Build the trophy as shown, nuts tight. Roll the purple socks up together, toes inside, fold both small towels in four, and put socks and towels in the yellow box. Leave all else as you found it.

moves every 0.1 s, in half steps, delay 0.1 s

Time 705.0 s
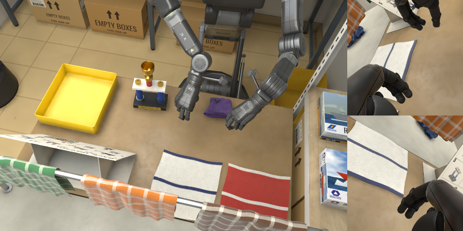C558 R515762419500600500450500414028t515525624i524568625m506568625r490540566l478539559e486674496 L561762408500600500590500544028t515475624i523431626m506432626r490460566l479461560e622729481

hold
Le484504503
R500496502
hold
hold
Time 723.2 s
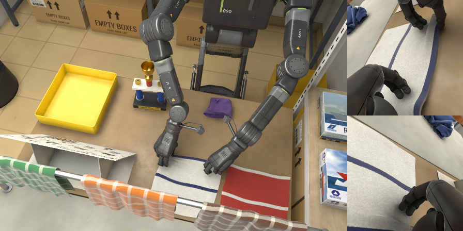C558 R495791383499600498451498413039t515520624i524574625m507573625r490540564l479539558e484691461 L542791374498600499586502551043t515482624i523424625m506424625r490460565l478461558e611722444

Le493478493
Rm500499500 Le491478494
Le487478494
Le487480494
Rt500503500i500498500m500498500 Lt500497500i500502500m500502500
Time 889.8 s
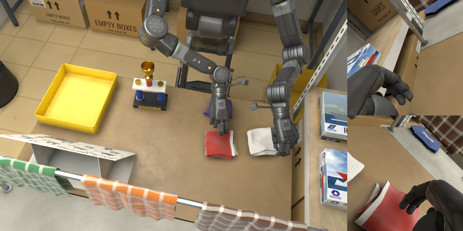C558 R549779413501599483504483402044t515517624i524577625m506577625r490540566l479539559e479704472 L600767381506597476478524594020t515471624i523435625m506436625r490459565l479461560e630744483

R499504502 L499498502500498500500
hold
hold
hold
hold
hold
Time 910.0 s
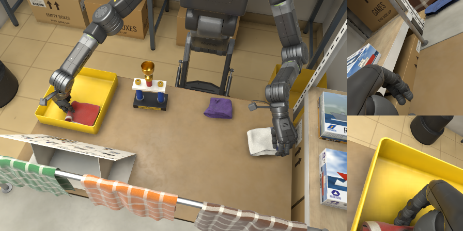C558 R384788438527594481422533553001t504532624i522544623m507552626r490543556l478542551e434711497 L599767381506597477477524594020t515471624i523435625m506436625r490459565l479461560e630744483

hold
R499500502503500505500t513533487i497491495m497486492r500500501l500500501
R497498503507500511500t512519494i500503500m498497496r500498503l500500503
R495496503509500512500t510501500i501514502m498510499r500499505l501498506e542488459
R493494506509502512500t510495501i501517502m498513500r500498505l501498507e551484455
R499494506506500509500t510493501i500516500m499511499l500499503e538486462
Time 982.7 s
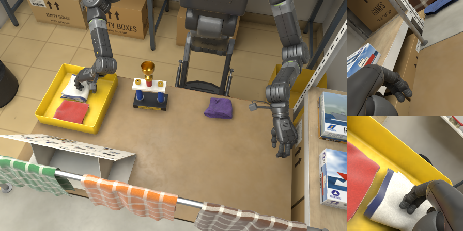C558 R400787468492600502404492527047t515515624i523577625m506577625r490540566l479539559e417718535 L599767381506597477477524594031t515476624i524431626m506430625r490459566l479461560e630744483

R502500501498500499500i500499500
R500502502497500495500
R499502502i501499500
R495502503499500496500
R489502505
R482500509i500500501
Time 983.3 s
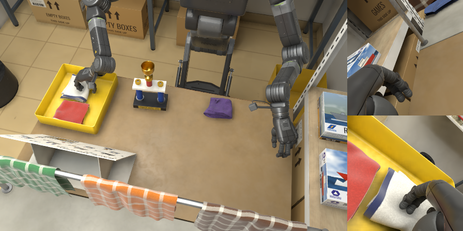C558 R400788468495600501404495527046t515515624i524576625m507576625r490540566l479539559e416717535 L599767381506597477477524594031t515476624i524431626m506430625r490459566l479461560e630744483

R476500510i500502501
R474500510m500503500
R476500510i500504500
R480500509m500504500
R485500508i500505500
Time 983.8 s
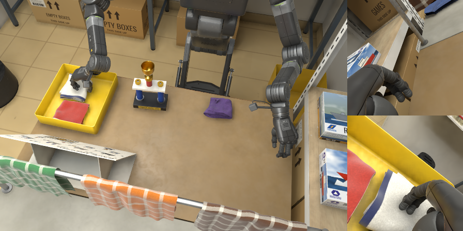C558 R395788470495600501404495527045t515516624i523575626m507576625r490540566l479539559e415716537 L599767381506597477477524594031t515476624i524431626m506430625r490459566l479461560e630744483

Rm499503501
Ri501504500m499503501
Ri501504500
hold
Rt500498500i501507500m500505501
R497496503
R497490503t500498500m500505501
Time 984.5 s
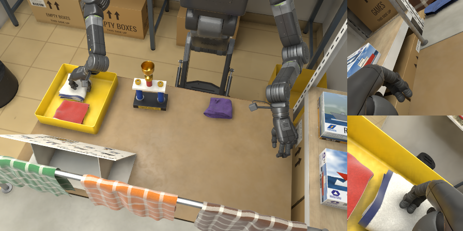C558 R394788470495600501404495527049t515515624i524580625m506579625r490540566l479539559e415716538 L599767381506597477477524594031t515476624i524431626m506430625r490459566l479461560e630744483

R499484502i500504500
R500478502m500503500
R502472501i500501500
R502464501i500497500m500498500
R500456502i500496500m500497500
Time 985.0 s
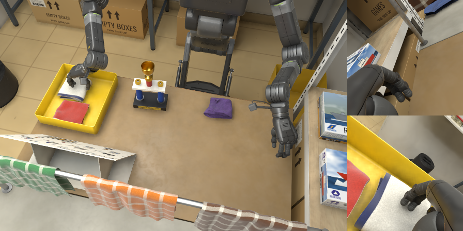C558 R393784471495600501404495527055t515513624i524584625m506584626r490540566l479539559e414714539 L599767381506597477477524594031t515476624i524431626m506430625r490459566l479461560e630744483

R500448502
R502446501
R502450501
R502468501
hold
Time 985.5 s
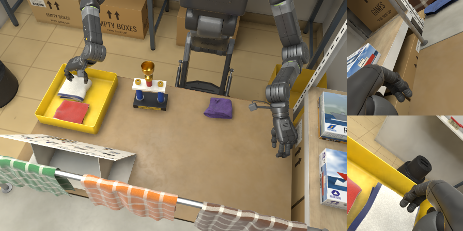C558 R393772471495600501404495527052t515513624i524581625m506581626r490540566l479539559e412710541 L599767381506597477477524594031t515476624i524431626m506430625r490459566l479461560e630744483

hold
hold
Rt500498500i500503500
Rt500487501i499516498m500508499r500501504l500500502
Rt500469496i498533492m500525495r499507527l500500516
Rt500459486i497541484m499536490r496543548l497520540
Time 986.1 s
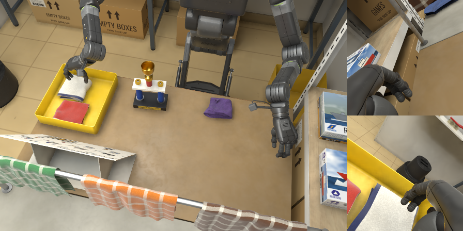C558 R393772471495600501404495527068t515505625i524591625m506586625r490540569l479539561e412709541 L599767381506597477477524594031t515476624i524431626m506430625r490459566l479461560e630744483

Rt502467484m498539484r494580536l492562538
Rt500480485i499517489r496576511l490583507
Rt500492493m499513492r501543493l491563484
Rt499497496r504515493l498528480
Rr503509495l501508491
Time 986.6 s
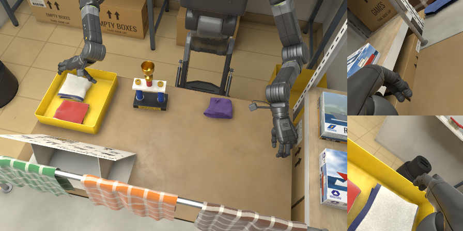C558 R393772471495600501404495527096t516464607i521629607m504630609r484623609l468621589e412709541 L599767381506597477477524594031t515476624i524431626m506430625r490459566l479461560e630744483

R502490500500498500500t499505505i500495505m500494506r502500502l504496504
R505478495500494500500t500511509i500489509m500489509l502496505
R509462487500490500500t500507506i500498501m500499500
R512446483500484500500t500499499i500498501m500498501r500499501
R517430475500480500500t500499500i500496503m500496503r500496504l501496504e493474498
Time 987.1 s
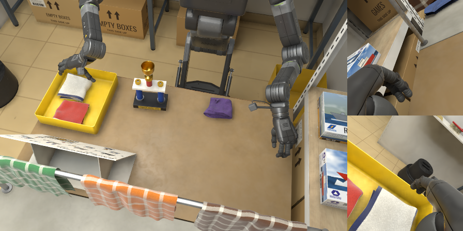C558 R394767469495600501403495523096t515472613i521623612m504624613r487624610l471620589e412708541 L599767381506597477477524594031t515476624i524431626m506430625r490459566l479461560e630744483

R519416469500474500500i500497503m500496504r500495504e492470494
R524410463500470500500t500503502i500496503m500496503
R531410458500468500500t500503501
R542420453500466500500t500503502
R555440446500462500500t500504502i500497502m500498501
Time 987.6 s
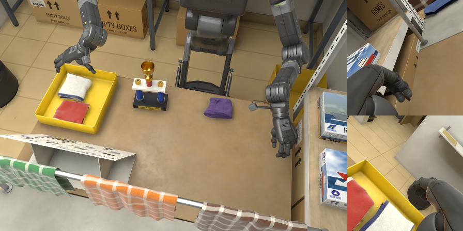C558 R400746460495600499400495499096t515474614i521619616m504619617r487619614l472616593e410702538 L599767381506597477477524594031t515476624i524431626m506430625r490459566l479461560e630744483

R565456439500460500500t500514506i500491504m500495502
R573468435500460500500t500502501i500499500m500499500
R579476434500460498500t500497498i500503498m500502499
R581478433500458498500t500493497e518504448
R581478435500458500500e520500446
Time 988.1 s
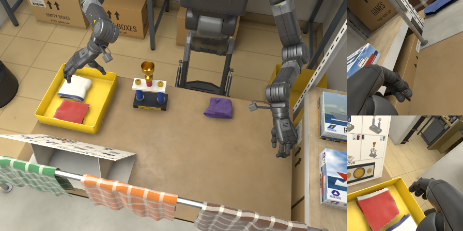C558 R416738444496600498406495465096t515477616i521617617m504618618r487619614l472616593e413703528 L599767381506597477477524594031t515476624i524431626m506430625r490459566l479461560e630743483

R579476436500460500500i500501500e522500445
R581478435500460498500e524504447
R579476436500458498500e526500446
R580480441498458499500e527500450
R585484451498458500500e525498457
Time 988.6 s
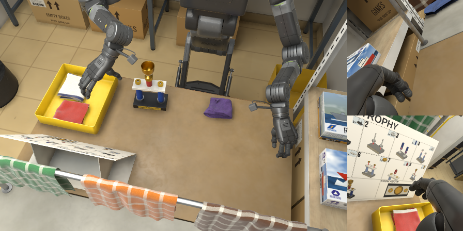C558 R436732427497600498425496434096t515475616i521618616m504619617r487619614l472616593e419703514 L599767381506597477477524594031t515476624i524431626m506430625r490459566l479461560e630743483

R589490466500460500500
R591494478500460500500
R591498486500460500500
R594500490498458500500
R594500490500458498500
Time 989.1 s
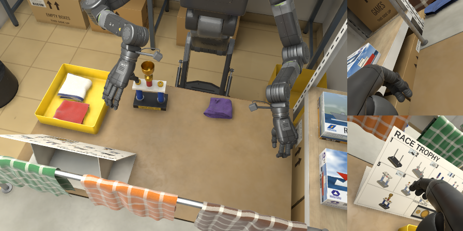C558 R458731419498600497452496412096t515475616i521618616m504619617r487619614l472616593e425704505 L599767381506597477477524594031t515476624i524431626m506430625r490459566l479461560e630743483

R592500490500460498500
R592500490500460500500
R592500490500460500500e527500469
R594500490500458500500e529498468
R590500490498460500500
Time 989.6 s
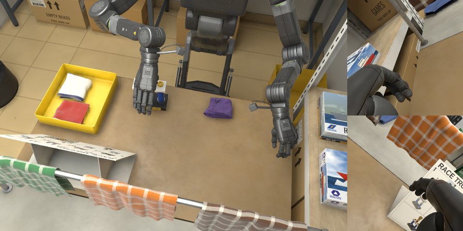C558 R482732416499600496486496401096t515475616i521618616m504619617r487619614l472616593e431706497 L599767381506597477477524594031t515476624i524431626m506430625r490459566l479461560e630743483

R589504495498460500500
R585508502499460502500
R579514514497460505500
R574520523496460507500
R569526529494460508500
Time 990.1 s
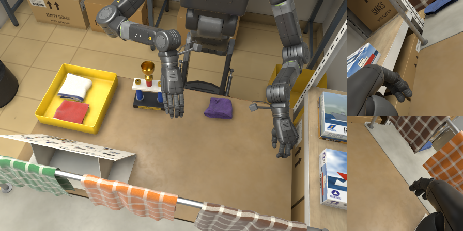C558 R503734416497600495521495402096t515475616i521618616m504619617r487619614l472616593e439707491 L600767381506597477477524594031t515476624i524431626m506430625r490459566l479461560e630743483

R565528532494460510500
R563528532494462510500
R566530533494462510500e518506489
R566530533494462510500
R566528533494460510500
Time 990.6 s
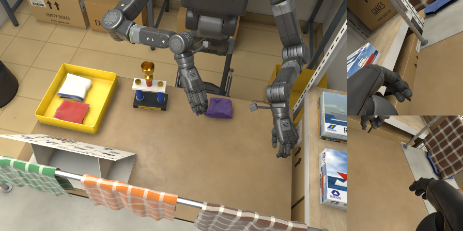C558 R520742423492599488553494415096t515475616i521618616m504619617r487619614l472616593e444710489 L600767381506597477477524594031t515476624i524431626m506430625r490459566l479461560e630743483

R566528533495460512500
R564530534495460512500
R564530534494462510500
R564532534496462509500
R560536537496464507500
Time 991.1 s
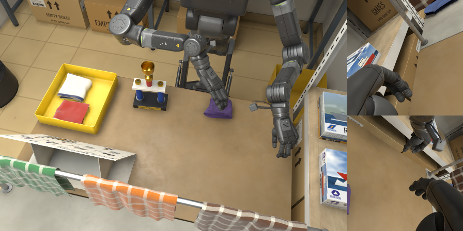C558 R537750430488597479579497439096t515475616i521618616m504619617r487619614l472616593e450712485 L600767381506597477477524594031t515476624i524431626m506430625r490459566l479461560e630743483

R556544544496464507500
R549552550497470505500
R542558554499474502500
R531554550500480500500
R523546544500484500500
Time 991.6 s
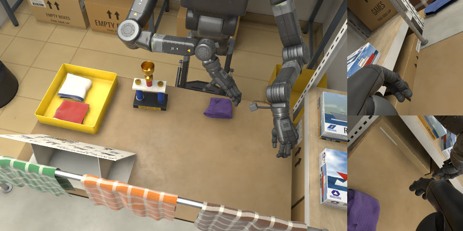C558 R550762441489596474592500462096t515475616i521618616m504619617r487619614l472616593e457718484 L600767381506597477477524594031t515476624i524431626m506430625r490459566l479461560e630743483

R516534531500488498500
R511526522500492498500
R505512513500496500500
R502504508
hold
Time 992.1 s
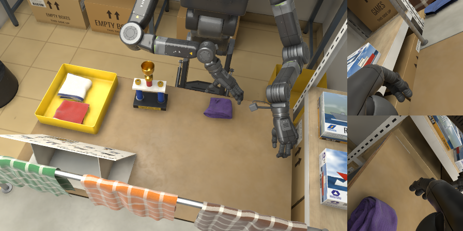C558 R553769447491596473595500469096t515475616i521618616m504619617r487619614l472616593e459723486 L600767381506597477477524594031t515476624i524431626m506430625r490459566l479461560e630743483

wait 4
R495498503
hold
hold
hold
R499508502
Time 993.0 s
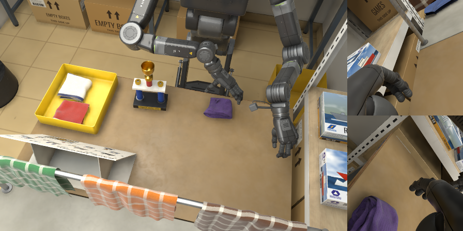C558 R553769447491596473595500469096t515475616i521618616m504619617r487619614l472616593e458723487 L600767381506597477477524594031t515476624i524431626m506430625r490459566l479461560e630743483

R499516502
R499528502
R500534502
R500542502e504516507
R499546502e504516509
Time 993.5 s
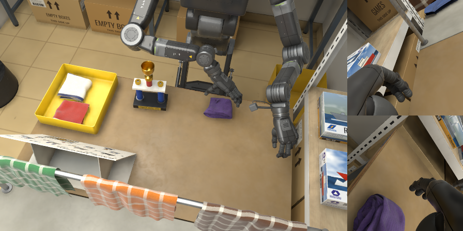C558 R553776447491596473595500469096t515475616i521618616m504619617r487619614l472616593e459725488 L600767381506597477477524594031t515476624i524431626m506430625r490459566l479461560e630743483

R499548502e505518511
R499546502
R499542502
R500534502
R499524502
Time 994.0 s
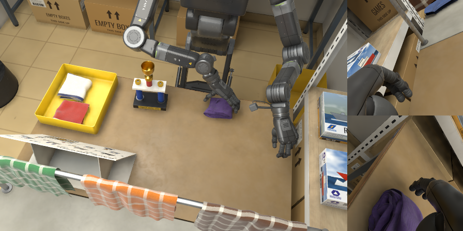C558 R553788447491596473595500469096t515475616i521618616m504619617r487619614l472616593e460730490 L600767381506597477477524594031t515476624i524431626m506430625r490459566l479461560e630743483

R499514502
hold
R499502502
hold
hold
hold
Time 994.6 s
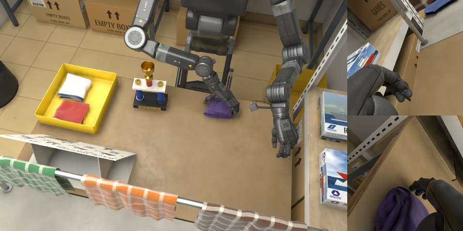C558 R553791447491596473595500469096t515475616i521618616m504619617r487619614l472616593e461731492 L600767381506597477477524594031t515476624i524431626m506430625r490459566l479461560e630743483

Rt500504503i500495504m500495504r500494504l500495505
Rt500511507i500489507m500489507r500489507l500489508
Rt500511506i500487507m500488507r500488507l500489508
Rt500509504i500486505m500487504r500487504l500490507
Rt500509503i500488503m500488502r500487501l500491505
Rt500511502m500489500r500488500l501493504
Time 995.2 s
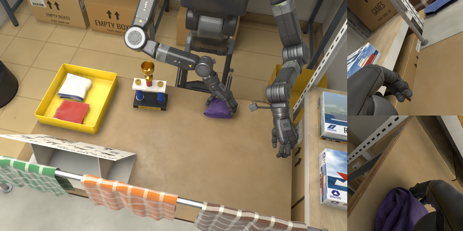C558 R553791447491596473595500469096t515487623i521602624m504604625r487603622l472603603e461731492 L600767381506597477477524594031t515476624i524431626m506430625r490459566l479461560e630743483

Ri500493500m500495500r500495500l501495502
Ri500495500m500495500r500496500l500498501
Rt500504500i500496500m500496500
Rm500498500r500494500l500497502
Rt500508501i500495501m500498500r500494500l500493503
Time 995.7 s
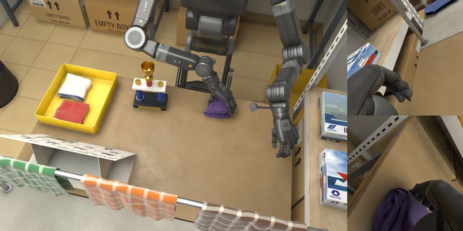C558 R553791447491596473595500469080t515498624i521593625m504594625r487593621l472597606e461731492 L600767381506597477477524594031t515476624i524431626m506430625r490459566l479461560e630743483

Rt501513501i500493501m500497500
Rm500496500
Ri500496500r500498500l500498500
Rt500502499m500497500r500496500l501497500
Rt500499499r500496500l500496500
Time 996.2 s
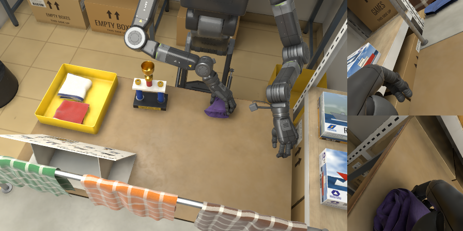C558 R553791447491596473595500469062t516511625i521586626m504590625r487587621l472588610e461731492 L600767381506597477477524594031t515476624i524431626m506430625r490459566l479461560e630743483

Ri500498499m500497500r500495500l500498499
Rm500497500r500495500l499499499
Ri500498500l499498498
Ri500498500m500497500r500497500l500498499
Rr500498500
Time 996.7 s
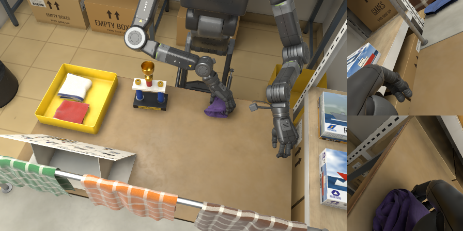C558 R553791447491596473595500469060t516509624i521584625m504586625r488581622l472581609e461731492 L600767381506597477477524594031t515476624i524431626m506430625r490459566l479461560e630743483

Rt500502500i500498500r500498500l500499500
Rt500508500i500496500m500497500r500498500l500499500
Rt500512500i500493500m500496500
Rt500512499i500493500m500495500r500497500l500498500
Rt500510498i500493499m500494499r500495500l500496500
Rt500508498i500493499m500494499r500494500l500494500
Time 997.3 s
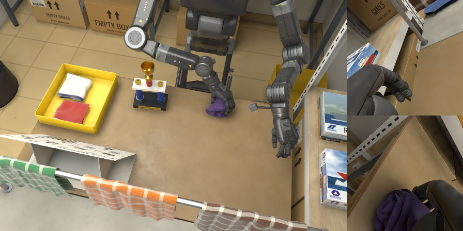C558 R553791447491596473595500469042t516521624i521576625m505580625r488577622l473579609e461731492 L600767381506597477477524594031t515476624i524431626m506430625r490459566l479461560e630743483

Rt500504500m500495500r500494500l500494500
Rt500500501i500497500r500495500l500495500
Rt500499501l500496500
Rm499498500r500497500l500497500
Rr500497500l500497500
Rt499500500
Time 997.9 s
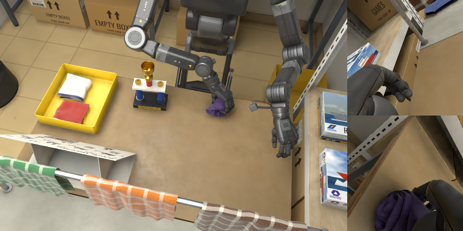C558 R553791447491596473595500469034t515523624i521571625m504573625r488569622l472570609e461731492 L600767381506597477477524594031t515476624i524431626m506430625r490459566l479461560e630743483

Rm500499500r500498500
R499496502t500499500
R499490502
R499482502
R499476502
R499472502
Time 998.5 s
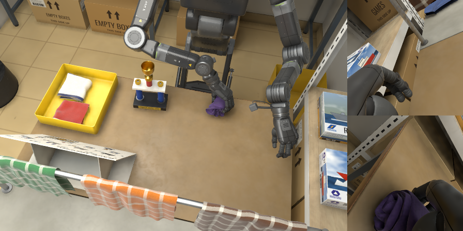C558 R553789447491596473595500469035t515521624i521571625m504572625r488567622l472568609e461731491 L600767381506597477477524594031t515476624i524431626m506430625r490459566l479461560e630743483

R498470500
R500468502
R499476502
R499482502
R499490502
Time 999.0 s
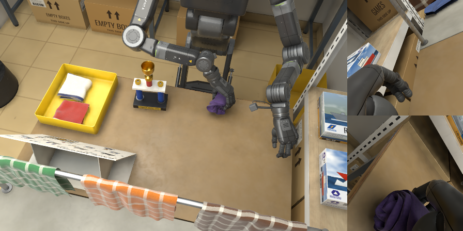C558 R553783447491596473595500469035t515521624i521571625m504572625r488566622l472568609e460729490 L600767381506597477477524594031t515476624i524431626m506430625r490459566l479461560e630743483

hold
hold
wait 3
R499488502
R498478500
R498464499
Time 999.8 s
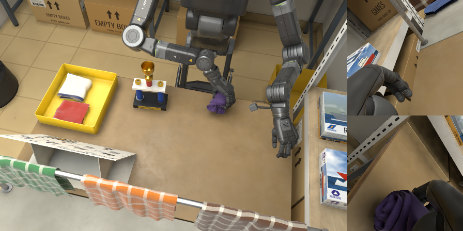C558 R553781447491596473595500469035t515521624i521571625m504572625r488566622l472568609e460728490 L600767381506597477477524594031t515476624i524431626m506430625r490459566l479461560e630743483

R496456499500502500500
R492444494500504500500
R488436486500508500500
R481428474500514500500e491464482
R472424461500520500500e489458480
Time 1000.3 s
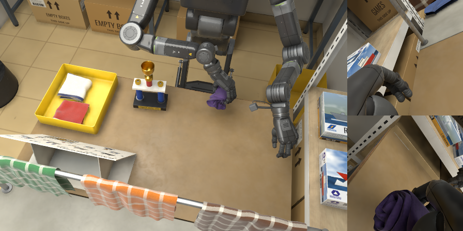C558 R552768445490596474594500465035t515521624i521571625m504572625r488566622l472568609e458723487 L600767381506597477477524594031t515476624i524431626m506430625r490459566l479461560e630743483

R464424453500524500500e488458482
R459428450500526500500e488462486
R453436452500528498500e487468491
R447444453500530498500
R441454459501530498500
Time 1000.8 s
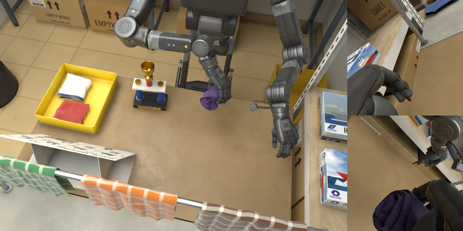C558 R542751433486596476584499446035t515521624i521571625m504572625r488566622l472568609e455714483 L600767381506597477477524594031t515476624i524431626m506430625r490459566l479461560e630743483

R435460462501532498500
R430464466501532498500
R430466466501532498500
R428468466501532498500
R427468464501532498500
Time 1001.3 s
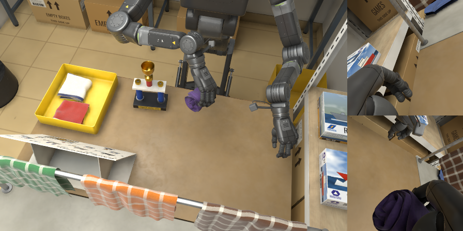C558 R525742423482597483566499425035t515521624i521571625m504572625r488566622l472568609e449709484 L599767381506597477477524594031t515476624i524431626m506430625r490459566l479461560e630743483

R427468464501532498500
R427466464502532500500
R428466466501532498500
R426468468501532498500e483476504
R424472473501530498500e476478510
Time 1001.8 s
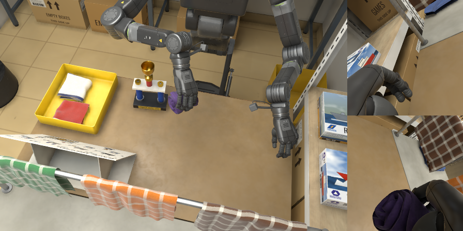C558 R507735414480598490543499410035t515521624i521571625m504572625r488566622l472568609e444705486 L600767381506597477477524594031t515476624i524431626m506430625r490459566l479461560e630743483

R419478481500530500500
R414484494500528500500
R408488504500528502500
R406494510500526502500
R403498515499524502500
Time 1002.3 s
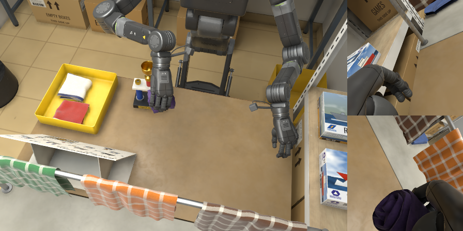C558 R486731411479598496520500402035t515521624i521571625m504572625r488566622l472568609e437701490 L600767381506597477477524594031t515476624i524431626m506430625r490459566l479461560e630743483

R401498518499524502500
R401498518500524502500e458490541
R405498517500524502500
R405498517500526502500
R405498517500524502500
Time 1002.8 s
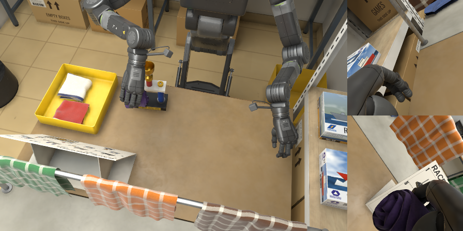C558 R462731415477597500499499400035t515521624i521571625m504572625r488566622l472568609e427700500 L599767381506597477477524594031t515476624i524431626m506430625r490459566l479461560e630743483

R404500519500524502500
R408502527500522502500
R415506533500518502500
R424516545500512502500
R436524557498508500500
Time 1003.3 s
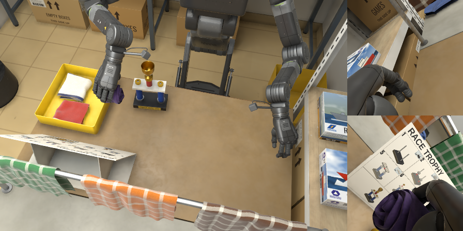C558 R439732421476597505480500402035t515521624i521571625m504572625r488566622l472568609e420699511 L599767381506597477477524594031t515476624i524431626m506430625r490459566l479461560e630743483

R440530568e462494581
R446532573500502500500
R449536576
R449536576
R448536574
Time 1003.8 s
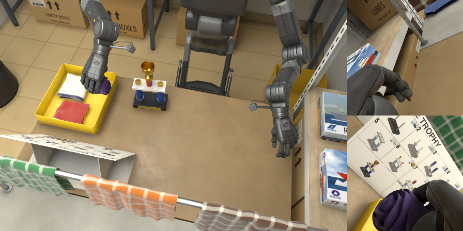C558 R425741438476597505478499403035t515521624i521571625m504572625r488566622l472568609e411698530 L599767381506597477477524594031t515476624i524431626m506430625r490459566l479461560e630744483

R450536574
R458540572
R465548568
R478556561
R490560552
